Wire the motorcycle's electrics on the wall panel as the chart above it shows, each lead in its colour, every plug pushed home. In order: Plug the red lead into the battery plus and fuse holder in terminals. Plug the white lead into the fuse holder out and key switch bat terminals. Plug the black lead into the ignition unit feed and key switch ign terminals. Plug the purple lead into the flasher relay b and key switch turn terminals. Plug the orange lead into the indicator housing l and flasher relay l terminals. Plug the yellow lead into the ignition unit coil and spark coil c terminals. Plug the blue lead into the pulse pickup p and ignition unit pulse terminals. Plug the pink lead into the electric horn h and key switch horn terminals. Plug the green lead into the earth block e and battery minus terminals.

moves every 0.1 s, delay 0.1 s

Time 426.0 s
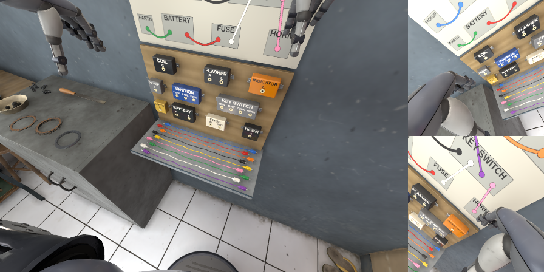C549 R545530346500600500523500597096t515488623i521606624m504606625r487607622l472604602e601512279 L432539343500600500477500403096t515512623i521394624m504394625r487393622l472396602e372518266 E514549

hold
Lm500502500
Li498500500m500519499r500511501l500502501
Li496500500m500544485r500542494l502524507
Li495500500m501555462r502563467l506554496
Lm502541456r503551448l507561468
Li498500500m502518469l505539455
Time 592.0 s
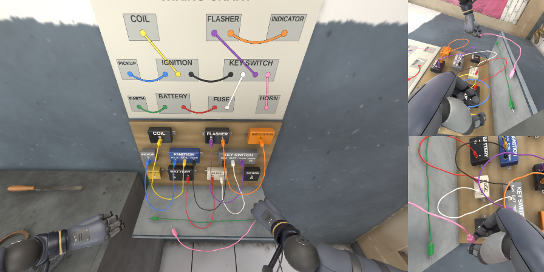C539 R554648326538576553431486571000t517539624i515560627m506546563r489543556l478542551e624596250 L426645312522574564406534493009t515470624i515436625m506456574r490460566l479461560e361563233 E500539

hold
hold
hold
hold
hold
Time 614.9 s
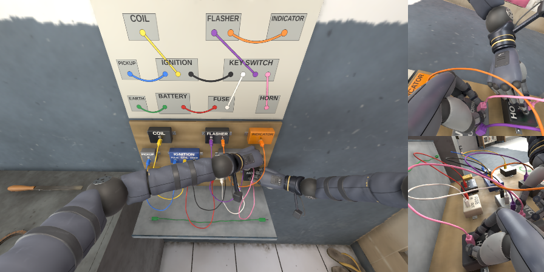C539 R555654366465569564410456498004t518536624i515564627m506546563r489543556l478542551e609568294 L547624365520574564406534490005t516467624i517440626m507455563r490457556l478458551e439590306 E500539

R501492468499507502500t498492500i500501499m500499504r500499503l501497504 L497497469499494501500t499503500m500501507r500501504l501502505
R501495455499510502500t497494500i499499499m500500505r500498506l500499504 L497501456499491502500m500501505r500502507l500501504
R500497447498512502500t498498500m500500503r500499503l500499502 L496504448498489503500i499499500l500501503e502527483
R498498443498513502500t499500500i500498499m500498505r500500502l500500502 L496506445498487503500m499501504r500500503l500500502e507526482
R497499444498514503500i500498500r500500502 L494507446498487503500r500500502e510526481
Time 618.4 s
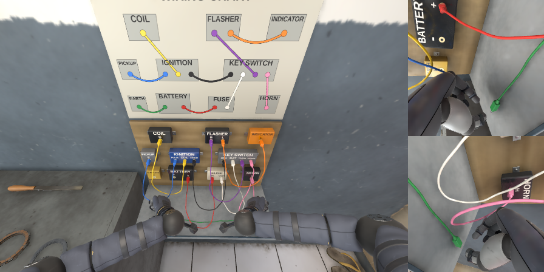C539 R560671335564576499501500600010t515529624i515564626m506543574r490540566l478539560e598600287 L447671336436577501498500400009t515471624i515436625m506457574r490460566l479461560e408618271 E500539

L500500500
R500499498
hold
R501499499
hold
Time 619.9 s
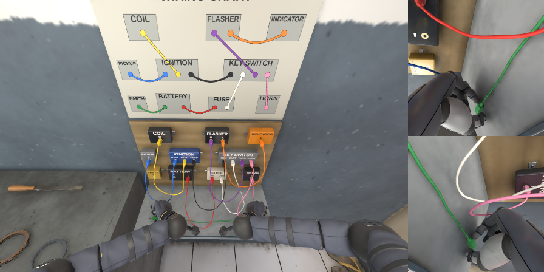C539 R560680335564576498503500600010t515529624i515564626m506543574r490540566l478539560e595604286 L447680336436577499502500400009t514471624i515436625m506457574r490460566l479461560e412620271 E500539

R500501500 Lt501493499i501506499m500500498r500500498l500499498
Rt500503501i501494500 Lt502488497i502511497m500500497r500500497l501500497
Rt500504501 Lt502487496i502513496m500500497
Rt500505500i501493500 Lt501490497i502511497m500500497r500500497l501500497
Rt500507499i501491499 Lm500500497r500500497
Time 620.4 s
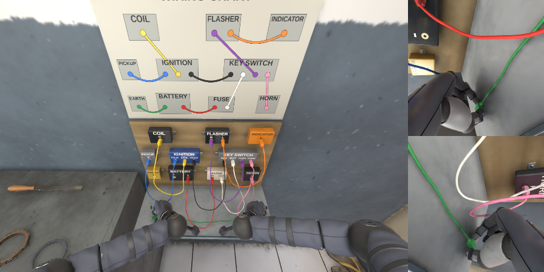C539 R560680335565576499503500600006t515532625i515562626m506543574r490540566l478539560e595604286 L447680336436577499502500400000t515463623i516440624m506457571r490460564l480461557e412620270 E500539

Rt500507499i501491499 Li502510497m500500497r500500497l500500497
Rt500505500i501490499 Lt501491497i502511496m500500497r500500497l500500498
Rt501505498i502490497r500500499l501500499 Lm500500497r500500497l500500498
Rt502512496i503483494m500500497r500500497l501501498 Lm500500497l500499498
Rt502519494i503479493l501501497
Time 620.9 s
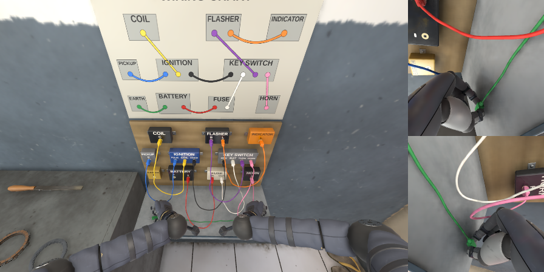C539 R560680335565576499503500600001t514534625i516556627m506543574r490540566l479539559e595604286 L447680336436577499502501400000t515463623i516441624m506457566r491461559l479461553e412620270 E500539

Rm500500497r500500497 Lm500499498r499499498
Rm500500497r500500497l501500497
Rm500500497r500500497 Lm500499498l500499499
hold
R500501499m500500497r500501497l500500498 L500501499r500498499
R500497498 L500497498
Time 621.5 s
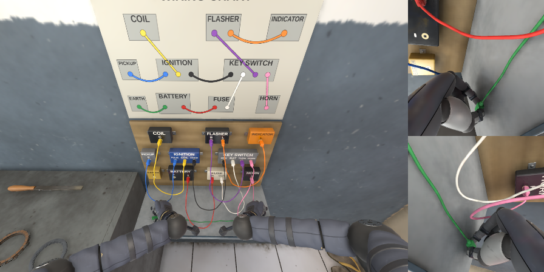C539 R560680335565576498503500600001t514533625i516554626m506544568r490540561l479539555e595604286 L447680336436577499502500400000t515463623i516441624m507455563r490460557l479459551e412620270 E500539

R500492496 L500492496
R499486490501498500500t502519494i503484494m500500497r500501498l500501498e509493500 L501486490500502500500t501493498i501509498r500498499l500499499
R498484481501495501500t502514496i502488496r500501498e513491497 L502484482500505500500t500497499i500505499
R494486470502491502500t502513497i501490497m500501498 L501486471501510499500t500498500i500503499m500500501r500499500l500500501
R490489462503487503500t502514496i501488496r500501499l500501499 L500489464501513499500t501496499i501506498
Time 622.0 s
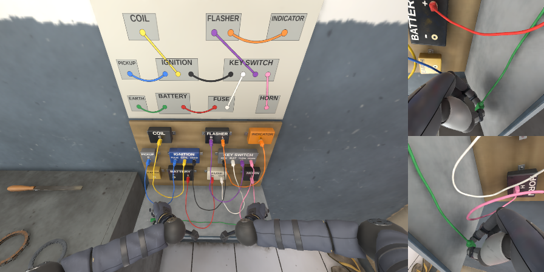C539 R559674329564577502498499600001t513533625i516555627m507544564r490541557l478540552e599601285 L448674330436577502497500400001t515464623i516441625m507455562r490457556l478458551e409620268 E500539

R481491462504484504500t502515496i502486495 L499492464501516499500i501505499r500501501
R472490470504483504500t503516495i503484494r500501499 L498491471502518499500t501494498i501506498e468485485
R464488481504482504500t503518495i503483494m500501499e496502503 L496490481502518498500t501493498i501508498
R458487490504482504500t503519494i503481493e490502509 L495491490501518498500t500491497i501509497r500499499l500500499
R455487497504482504500t503518495i503483494e486502512 L495492496501519498500t501490497i502510497
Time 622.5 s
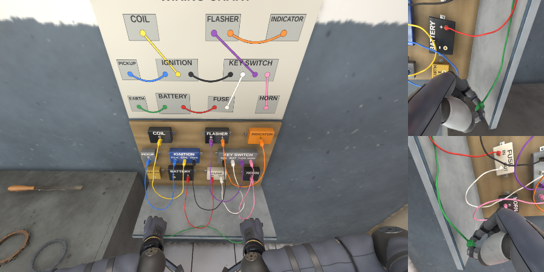C539 R545668315553580526468490594001t513534625i516556627m506545563r490542556l478541551e603601281 L447669316443578524467504406001t515464623i516441625m507455563r490458557l478459552e393613260 E500539

R453487500504482504500t503515495i503484494e484502513 L496491500501519498500t501494498i501506498m500499499
R453486501504482504500t503511497i502488496e483501513 L496491501501519498500t501493498i501507498
R453486502504481504500m500499501e483499513 L495492501501519498500t500497500i500504499
R453486503504481504500i501487496r500500501l501500501e483498514 L495492501502518498500t500495499i500505498m500501501r499500501
R453487502504482504500t502512497m500499502e482498514 L494491502502518498500t501494498i501507498r499500500
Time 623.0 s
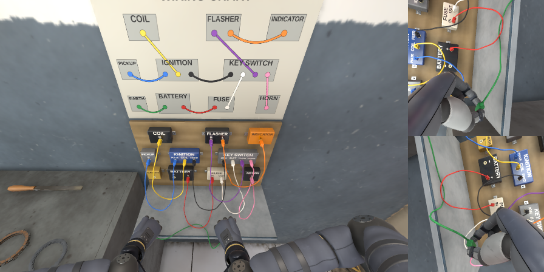C539 R520661316535581548440480577001t514534625i516556627m507545563r490542556l478541551e595602288 L445665317457579543436507423002t515464624i516441625m507454562r490457556l478459551e379601256 E500539

R453486503504482505500t502511497i502488496e480496515 L493492502502519498500t501495498i501506498
R452486504504482505500t502512497e481495515 L492492504502519498500i501505499l501500501
R451485505504482504500t502514496i502488496e479494515 L489492505501518498500t500494498i501506498
R450484506504482504500t502515495i502486495m500500499e478492516 L487491506501518498500t500493498i501508498l501500500
R450484507504483505500t503516495i503484495r499500499l500500499e477490516 L485491507502518498500t500492498i501509497
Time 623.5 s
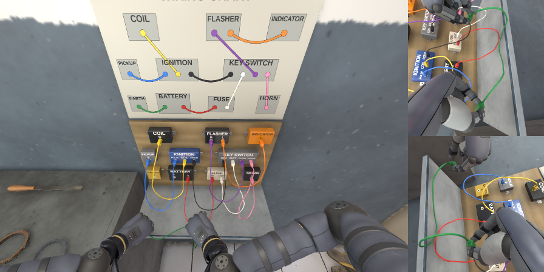C539 R493653318511578561420471552001t514534626i516556627m506544565r490542557l479541552e584600296 L442660319476578558415512449001t515464623i516441625m507456563r489457556l478459551e369586251 E500539

R450484508504483505500t503517495i503482494m500501498e477489516 L485491508502518498500t501490497i501510496m500499499
R452484510504482504500t503518494i504480493r500501499e478488515 L485492510501518498500t501488496i502511496
R456485514504482504500t503519494r500501499e482486514 L487493513501518498500l500499500
R467488522504483504500e491484511 L490494521501517499500i502511496
R478491531503484505500t507519494i493484493e499483509 L493496529501516499500
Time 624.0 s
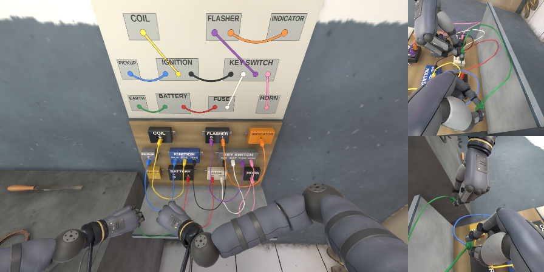C539 R467645324485573567410461522000t510537624i527550626m506545563r490543556l478541551e572594304 L435655325499577564403516480000t515463623i516441625m507455562r489457556l478458551e365576246 E500539

R490497539503486504500t507516495i491488495e506487505 L498497537501514499500
R499503544502489503500e508495501 L502498541501512499500
R504510544501493502500t510516495i498483493e506504496 L507498543500508499500t501490497i501510497
R506516542501496502500e502513493 L510499541500504499500t501492498i501508498
R506520538e498520490 L512499538t501494498i501507498
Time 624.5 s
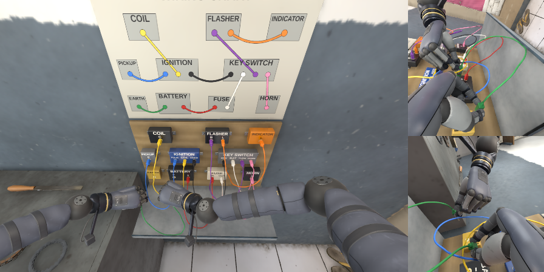C539 R462646345468569565410456502000t506535624i516553626m506545563r490543556l478541551e573590306 L436654345514576564402518501000t515463623i516441625m507455562r489457556l478458551e370585254 E500539

R506520535e495523488 L511500534i501506498
R506515526500500500500e494520489 L509499526t501495499i501505499
R505511517 L506499517m500501501r500501501l501501501
R502505508t509518495i502485494 L503499508m500501502
Rt509516496i502486495 Li501506498
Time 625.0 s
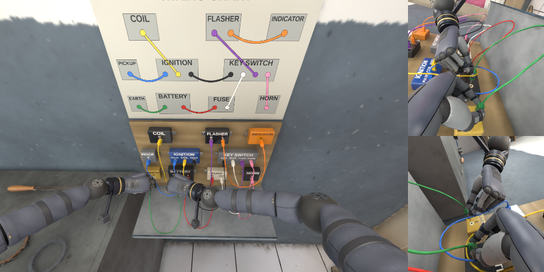C539 R465654359467569565410456501000t507534625i517553626m506545563r490543556l478541551e570599301 L440654360514576564402518501001t515464624i516441625m507455563r489457557l478458551e377589267 E500539

Rt509512498i502491497 Li501507498
Rm500499501r500500501 Lm500500501r500500501l500500501
Rl500500501
Ri501490497m500499502r500499501
hold
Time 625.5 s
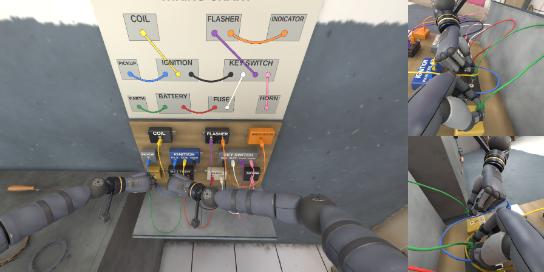C539 R465654359467569565410456501001t510532626i517553626m507544564r490543557l478541552e570600300 L441654360514576564402518501001t515464624i516441625m507456565r490458558l478459553e377589267 E500539

R500500500
hold
hold
hold
hold
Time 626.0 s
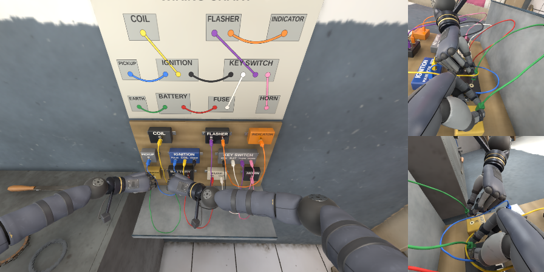C539 R465654360467568565410456501001t510532626i517553626m507544565r490542557l478541552e570600300 L441654360514576564402518501001t515464624i516441625m507456565r490458558l478459553e377589267 E500539

hold
R496498503498507500500 L500500503499501500500
R493497505496515500500 L500499506498501500500
R494498505495519500500t506515496i501489496 L500499506
R497500504495518500500t505517496i501488496 L499500504498500501500
R499500502497511499500t506518495i502486495m500501499r500501499 L500499502
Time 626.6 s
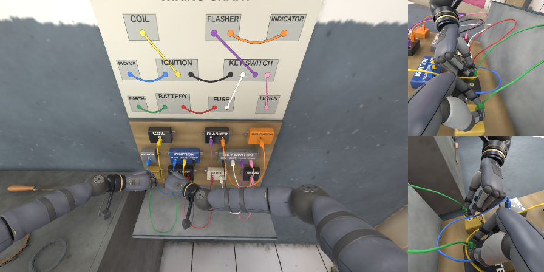C539 R463654361478571566412456519001t510532626i517553626m507544565r490542557l478541552e565595304 L441654361515577563402518502001t515464624i516441625m507456565r490458558l478459553e378589269 E500539

R501500501t506519494i503484494l500500499 L501499502
R501500503t505514496i502488496m500501498 L502500503
R500500506t505513497i500489497m500500499l501500500 L501500506
R500500507m500499501r500500501 L500500507
R501500506499500500500r500499501l501500501 L499500506
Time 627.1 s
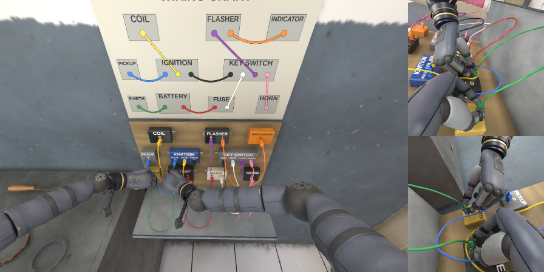C539 R463654363485573567414457528001t511534625i517555627m506545563r490543556l478541551e561594305 L441654363514578561401517502001t515464624i516441625m507456565r490458558l478459553e379589271 E500539

Rt505515496i502488496 L499499505t500492498i501508498r500500499
R502500504t505517496i502487496 Lt500491497i501509497m500499499l501500499
Rt505518495i502486495m500501499r500501499l500500499 L500500504500500500500t500489497i501510497r500500498
Rt505520494i502485494 Lt500488496i502512496l500499499
Rt505521494i502483494 L500501503t500487495i502513495m500500499r500499499l500499499
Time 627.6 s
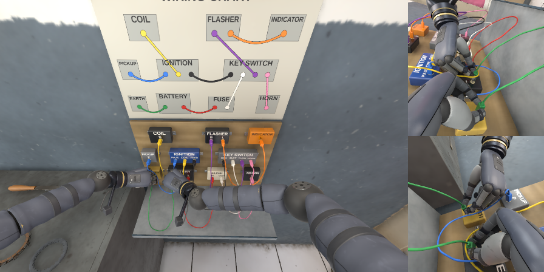C538 R463654364485573566414457528001t511532626i517553626m507544564r490542557l479541552e561594306 L441654365515578561401517502000t516464624i516442625m507455564r490458557l478459552e380589272 E500539

Rt505522493i502481493m500500499 Lt500486495i502514495
Rr499500499
R502500503501497500500
R502500504502493500500 Lr500500499
R502501504502491500500
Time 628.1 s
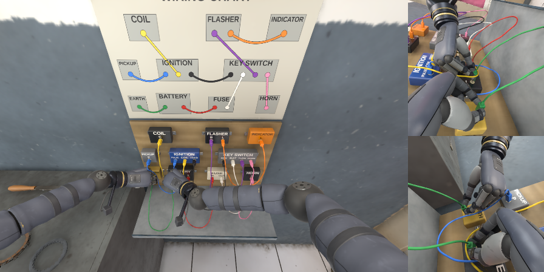C538 R463654364484573566414457527001t510532626i517552626m507545563r490543556l478541551e562594306 L441654365515578561401517502000t516463624i516442625m507455563r490457556l478458551e380589272 E500539

R502500504502490500500
R502500504502490500500e507506496 L499500503
R501500504502489501500e507510493
R500500504503490501500
R502500505502492500500
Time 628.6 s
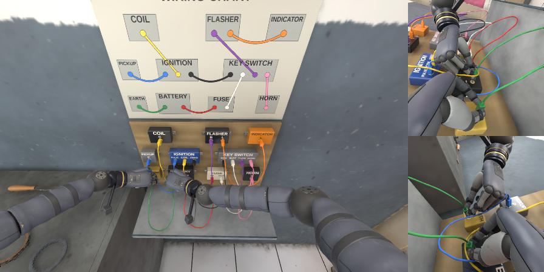C538 R463654364472570566411456509002t512531626i517552626m507545563r489543556l478541551e565597304 L440654365515578561401517502000t516463624i516442625m507455563r490457556l478458551e380589272 E500539

R502500504501495500500
R501500504
hold
hold
hold
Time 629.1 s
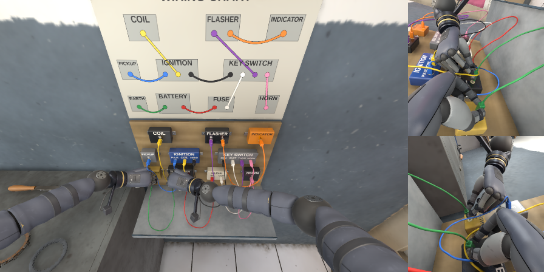C538 R464654365467569565410456501002t514531626i517552626m507545563r489543556l478541551e567601301 L440654365515578561401517502000t516463624i516442625m507455563r490457556l478458551e380589272 E500539

hold
R500500509t504533488i504475488 L499501507t501479492i503521491r500500501
R501501513t505540483i506468482 L498502510t502471487i505528486
R501501514i506467482 L497502513i506529486
R502501517t505540482 L497502515r500500499
R502502519 L497502517
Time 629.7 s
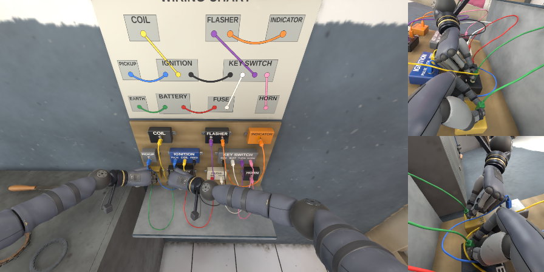C538 R463654367467569565410456501002t515532626i517552626m507545563r489543556l478541551e565604300 L440654367515578561402517502000t516462624i516442625m507455563r490457557l478458551e381590275 E500539

R503503520 L497503518
R503504518 L497503518
R504504518 L496503517
R504504519
hold
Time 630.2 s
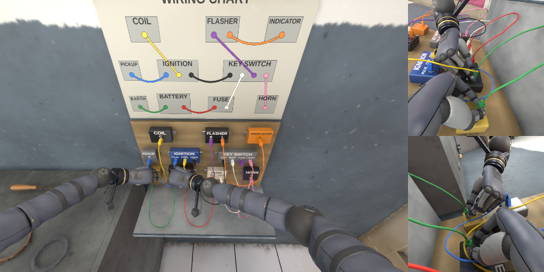C538 R464654370466569565410456500001t516533626i517552626m507545563r489543556l478541551e563607300 L440654370516577562402517503000t517462624i516442625m507455563r490457556l478458551e383592278 E500539

hold
hold
R504503510t502536485i505470484m500500501r500500501 L499502509t501475488i505526487r500500501
R504502503t500520493i501488495m500499505r500499504l500500503 L501500502t499489495i502513494m500501504r500501502l500501501
R504502502t499500498i498508500m500498508r501498508l501498507 L501500501t498505499i500497499m500503507r500501505l501501504
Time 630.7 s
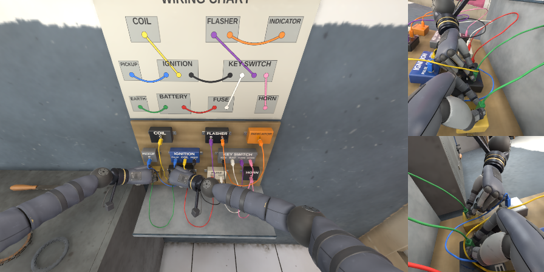C538 R464654370466568565410456501001t516533626i517553626m507545563r489543556l478541551e564606299 L440654370515577562402517503000t517462624i516442625m507455563r490457556l478458551e382591277 E500539

R503500501t499492498i498514499m500500506r500499505 L501498500t498511501i499491501m500501506r500502505l501502505
R502495500t499490499i499513498m500501504l500499503 L500494498t498511501i499489501r500501504
R502492495t499490500m500500502r500500502l500500503 L500491495t499509501i499492501m499500502
R503490486t500493500m500500502l500500504e511477513 L500490488t500503500i500498500m499500502r500500502l500500502
R503491476t500495500m500500502r500500502l501500504e513474514 L501489478m500500502r500500502
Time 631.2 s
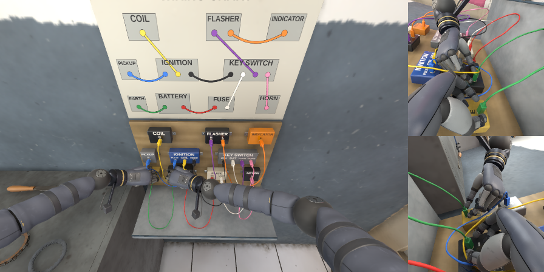C539 R465653366467569565410456501014t515527624i515568625m507544571r490541563l478539558e568601300 L440653365515577562401517502015t515474624i515432625m507457570r490459562l479460556e380589272 E500539

R503493464t500501500i500502500m500500502r500499502l501500502e513477511 L500491465500500500500t500499500i500501500m500500502r500500502l500500502
R501496455t501512498i501493499m500499500r500499500l500500498e512485506 L500494455m500500502r500500502l500500502
R500497452t502523495i503482496m500500497r500500497l500500497e510491502 L499496452m500500502
R499498452t500499500i500501500m500500501r500500501l500500499e508496500 L499498453m500499502r500501501
R502498453t500505499i500494499m499500500r500500499l500500499e509499498 L499499454r500501501l500501501
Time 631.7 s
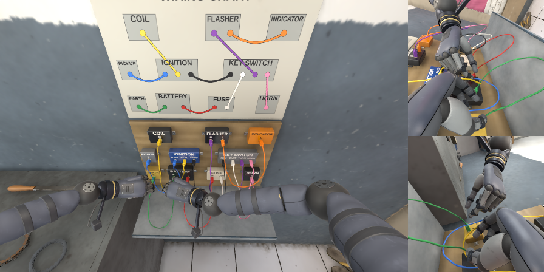C539 R466650348467569565410456501004t516534622i516563624m507543572r490540564l479539559e574591305 L440649348515577562402517502014t515474624i515432626m506457573r490459565l479460559e370582261 E500539

R506498454t499488503i498509503m499500502r500500502l500500501e511502496 L500499455
R516498457i499504502m500500501r500500501e518503492 L500498458
R526500459e526504488 L500499461
R534500462m500500501e533503484 L500499463
R539500465e537501481 L501500465
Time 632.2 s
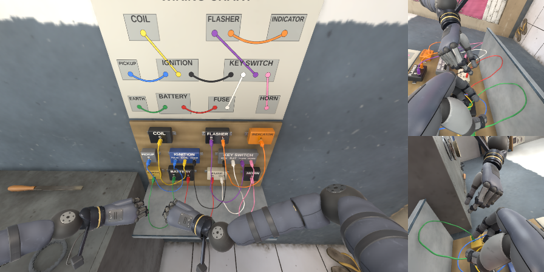C539 R472649324467569565410456501013t515528624i515567626m506544574r490540566l478539560e583592301 L440648325515577562402517502015t515474624i515432625m506456574r490460566l478461560e364574246 E500539

R539500467e537500479 L500500467
R535500469e534500478 L500501469
R527501476e525499482 L500501476
R517500485 L500500484
R508501493 L499500493
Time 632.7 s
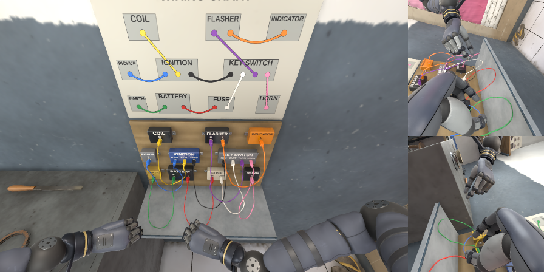C539 R491648307467569565410456501014t515527624i515567626m506544574r490540566l478539560e601592291 L440648308515577562402517502015t515474624i515432625m506456574r490460566l478461560e362569236 E500539

hold
R500500500
hold
hold
hold
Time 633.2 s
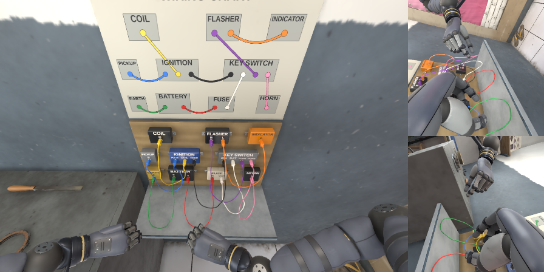C539 R493649305467569565410456501014t515527624i515567626m506544574r490540566l478539560e603592289 L440648306515577562402517502015t515474624i515432625m506456574r490460566l478461560e362568234 E500539

hold
hold
hold
hold
hold
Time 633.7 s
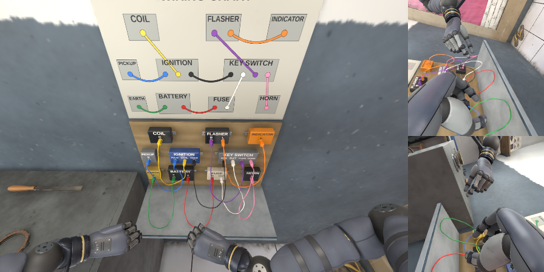C539 R493649305467569565410456501014t515527624i515567626m506544574r490540566l478539560e603592289 L440648306515577562402517502015t515474624i515432625m506456574r490460566l478461560e362568234 E500539

hold
hold
hold
hold
hold
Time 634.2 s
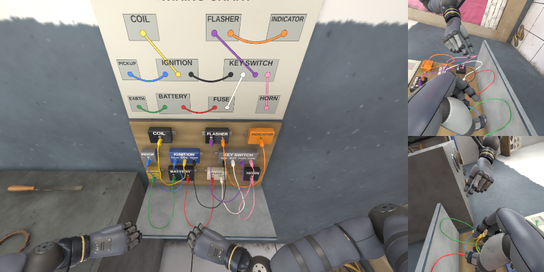C539 R493649305467569565410456501014t515527624i515567626m506544574r490540566l478539560e603592289 L440648306515577562402517502015t515474624i515432625m506456574r490460566l478461560e362568234 E500539

done
